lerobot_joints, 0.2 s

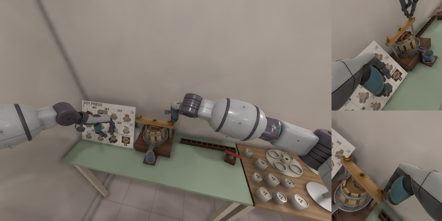R joints 82 37 -78 114 36 -71 68, 690 19 254, 9 12 -99, 97 22 12, 0, tips 21 48 153, 25 67 155, 9 56 78. L joints 95 82 -99 114 77 -37 7, 594 408 196, 0 0 -100, -88 48 0, 14, tips 22 -41 153, 34 -75 155, 9 -76 155. Torso joints 536. Base. Head 6 38. Camera 156 9 746, 78 8 -62, 11 -99 0
{"right_j1.pos": 82.0, "right_j2.pos": 36.5, "right_j3.pos": -77.7, "right_j4.pos": 113.6, "right_j5.pos": 36.1, "right_j6.pos": -71.3, "right_j7.pos": 67.7, "right_grip.pos": 0, "right_thumb_x.pos": 21.1, "right_thumb_y.pos": 47.9, "right_thumb_z.pos": 152.5, "right_index_x.pos": 24.8, "right_index_y.pos": 66.7, "right_index_z.pos": 154.6, "right_middle_x.pos": 8.7, "right_middle_y.pos": 55.8, "right_middle_z.pos": 78.3, "left_j1.pos": 94.8, "left_j2.pos": 82.4, "left_j3.pos": -99.4, "left_j4.pos": 113.8, "left_j5.pos": 76.8, "left_j6.pos": -36.6, "left_j7.pos": 6.6, "left_grip.pos": 12, "left_thumb_x.pos": 21.6, "left_thumb_y.pos": -41.2, "left_thumb_z.pos": 153.0, "left_index_x.pos": 33.6, "left_index_y.pos": -75.2, "left_index_z.pos": 154.5, "left_middle_x.pos": 8.7, "left_middle_y.pos": -75.6, "left_middle_z.pos": 154.5, "t1.pos": 536.3, "forward.pos": 0.0, "left.pos": 0.0, "turn_left.pos": 0.0, "pan.pos": 6.1, "tilt.pos": 38.2}

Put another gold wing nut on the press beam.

{"right_j1.pos": 82.0, "right_j2.pos": 36.7, "right_j3.pos": -77.6, "right_j4.pos": 114.1, "right_j5.pos": 36.1, "right_j6.pos": -71.5, "right_j7.pos": 67.8, "right_grip.pos": 0, "right_thumb_x.pos": 22.1, "right_thumb_y.pos": 50.4, "right_thumb_z.pos": 151.5, "right_index_x.pos": 25.4, "right_index_y.pos": 63.7, "right_index_z.pos": 154.1, "right_middle_x.pos": 8.6, "right_middle_y.pos": 55.8, "right_middle_z.pos": 78.7, "left_j1.pos": 94.8, "left_j2.pos": 82.4, "left_j3.pos": -99.4, "left_j4.pos": 113.9, "left_j5.pos": 76.7, "left_j6.pos": -36.6, "left_j7.pos": 6.6, "left_grip.pos": 12, "left_thumb_x.pos": 21.5, "left_thumb_y.pos": -41.0, "left_thumb_z.pos": 153.1, "left_index_x.pos": 33.6, "left_index_y.pos": -75.2, "left_index_z.pos": 154.5, "left_middle_x.pos": 8.7, "left_middle_y.pos": -75.6, "left_middle_z.pos": 154.5, "t1.pos": 536.6, "forward.pos": -0.1, "left.pos": 0.0, "turn_left.pos": 0.0, "pan.pos": 6.1, "tilt.pos": 38.2}
